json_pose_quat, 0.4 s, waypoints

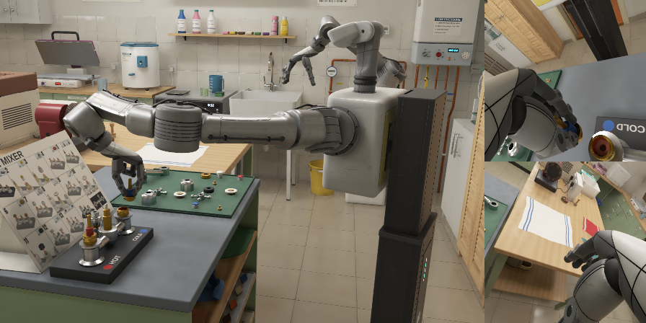R 445 -400 1238, 0 0 -100, 100 0 0, 104, tips 9 -10 133, 25 112 135, 7 113 135, -11 113 131. L 564 451 1004, 0 -1 -100, 54 84 -1, 9, tips 16 -38 134, 25 -63 135, 6 -64 134, -11 -47 60. Base. Camera -352 1361 1464, 49 -82 -28, -86 -52 2
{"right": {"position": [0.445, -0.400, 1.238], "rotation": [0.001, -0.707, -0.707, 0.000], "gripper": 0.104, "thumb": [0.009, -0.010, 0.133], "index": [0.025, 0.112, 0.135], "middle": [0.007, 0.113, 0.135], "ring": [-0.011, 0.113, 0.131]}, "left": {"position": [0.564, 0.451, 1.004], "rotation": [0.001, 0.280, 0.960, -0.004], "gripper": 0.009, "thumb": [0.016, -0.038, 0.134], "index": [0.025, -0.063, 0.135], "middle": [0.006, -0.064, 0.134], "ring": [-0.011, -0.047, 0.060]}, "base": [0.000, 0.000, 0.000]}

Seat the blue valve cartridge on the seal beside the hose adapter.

{"left": {"position": [0.558, 0.486, 0.999], "rotation": [0.000, 0.257, 0.966, 0.001], "gripper": 0.000, "thumb": [0.016, -0.054, 0.128], "index": [0.024, -0.054, 0.132], "middle": [0.006, -0.058, 0.132], "ring": [-0.011, -0.046, 0.061]}}
